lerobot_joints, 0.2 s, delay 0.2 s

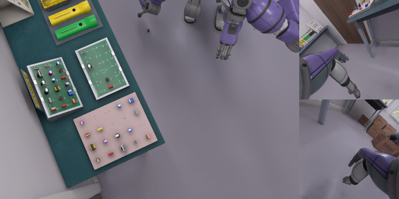R joints 11 12 10 85 -8 -82 143, 115 -399 135, -4 -2 -100, -82 -57 5, 26, tips 15 20 126, 14 76 127, 6 44 74, -10 41 66. L joints 145 25 -64 126 74 -115 92, 502 19 744, 0 0 -100, -100 0 0, 96, tips 15 12 123, 21 -106 124, 4 -106 125, -13 -107 122. Torso joints 24. Base. Camera 1072 -182 2048, -20 -3 -98, -22 98 2
{"right_j1.pos": 10.7, "right_j2.pos": 12.3, "right_j3.pos": 10.2, "right_j4.pos": 85.5, "right_j5.pos": -8.2, "right_j6.pos": -81.7, "right_j7.pos": 143.3, "right_grip.pos": 27, "right_thumb_x.pos": 14.7, "right_thumb_y.pos": 19.6, "right_thumb_z.pos": 125.6, "right_index_x.pos": 14.3, "right_index_y.pos": 76.4, "right_index_z.pos": 126.9, "right_middle_x.pos": 6.3, "right_middle_y.pos": 43.9, "right_middle_z.pos": 74.3, "right_ring_x.pos": -10.1, "right_ring_y.pos": 40.7, "right_ring_z.pos": 66.0, "left_j1.pos": 145.1, "left_j2.pos": 24.5, "left_j3.pos": -64.1, "left_j4.pos": 126.0, "left_j5.pos": 74.2, "left_j6.pos": -115.1, "left_j7.pos": 91.6, "left_grip.pos": 100, "left_thumb_x.pos": 15.1, "left_thumb_y.pos": 12.0, "left_thumb_z.pos": 123.1, "left_index_x.pos": 21.1, "left_index_y.pos": -105.7, "left_index_z.pos": 124.2, "left_middle_x.pos": 4.0, "left_middle_y.pos": -106.3, "left_middle_z.pos": 125.3, "left_ring_x.pos": -12.5, "left_ring_y.pos": -106.8, "left_ring_z.pos": 121.6, "t1.pos": 23.9, "forward.pos": 0.0, "left.pos": 0.0, "turn_left.pos": 0.0}

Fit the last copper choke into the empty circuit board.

{"right_j1.pos": 10.7, "right_j2.pos": 12.3, "right_j3.pos": 10.2, "right_j4.pos": 85.4, "right_j5.pos": -8.2, "right_j6.pos": -81.7, "right_j7.pos": 143.3, "right_grip.pos": 74, "right_thumb_x.pos": 14.7, "right_thumb_y.pos": -12.7, "right_thumb_z.pos": 123.2, "right_index_x.pos": 15.2, "right_index_y.pos": 105.4, "right_index_z.pos": 124.3, "right_middle_x.pos": 6.3, "right_middle_y.pos": 43.9, "right_middle_z.pos": 74.1, "right_ring_x.pos": -10.0, "right_ring_y.pos": 40.6, "right_ring_z.pos": 66.1, "left_j1.pos": 145.0, "left_j2.pos": 24.5, "left_j3.pos": -64.1, "left_j4.pos": 126.0, "left_j5.pos": 74.2, "left_j6.pos": -115.1, "left_j7.pos": 91.6, "left_grip.pos": 100, "left_thumb_x.pos": 15.1, "left_thumb_y.pos": 12.0, "left_thumb_z.pos": 123.1, "left_index_x.pos": 21.1, "left_index_y.pos": -105.7, "left_index_z.pos": 124.2, "left_middle_x.pos": 4.0, "left_middle_y.pos": -106.3, "left_middle_z.pos": 125.3, "left_ring_x.pos": -12.5, "left_ring_y.pos": -106.8, "left_ring_z.pos": 121.6, "t1.pos": 23.8, "forward.pos": 0.1, "left.pos": 0.0, "turn_left.pos": 0.0}
